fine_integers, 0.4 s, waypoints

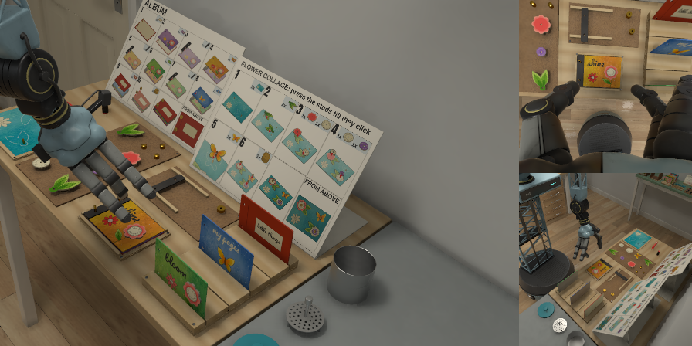R 664 -28 987, 43 -9 -90, -14 -99 3, 92, tips 0 -59 176, 30 122 159, 0 57 178, -30 125 157. Base. Camera 110 -757 1666, 67 45 -59, 61 -79 10
66357,-2821,98700,29974,-2031,6823,9199,0,-5851,17644,3034,12242,15907,0,5679,17848,-3034,12460,15713,0,0,0

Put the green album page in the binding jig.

63016,-10345,98331,29200,-2056,9526,12737,0,-7889,17591,3034,12536,15620,0,7556,17795,-3034,12462,15733,-25,0,1
